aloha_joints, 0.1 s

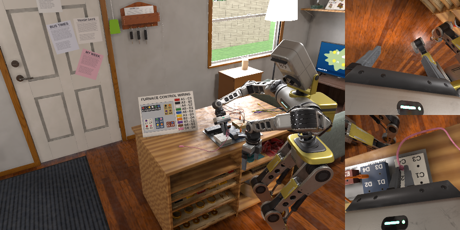R joints 42 68 -60 96 108 -78 -96, 355 -279 64, -22 53 -82, 92 39 0, 11. L joints -50 137 40 130 -79 58 -154, 331 191 170, 0 0 -100, -72 -70 0, 110. Torso joints 361. Base. Camera 702 1233 990, 1 -89 -45, -100 1 -5
[-0.865, 2.392, 0.697, 2.274, -1.375, 1.007, -2.695, 1.00, 0.727, 1.192, -1.040, 1.681, 1.884, -1.353, -1.670, 0.10, 0.361, 0.000, 0.000, 0.000]

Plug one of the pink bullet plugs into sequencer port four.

[-0.867, 2.395, 0.698, 2.271, -1.373, 1.008, -2.696, 1.00, 0.710, 1.173, -1.048, 1.652, 1.871, -1.337, -1.691, 0.00, 0.360, 0.000, 0.000, 0.000]
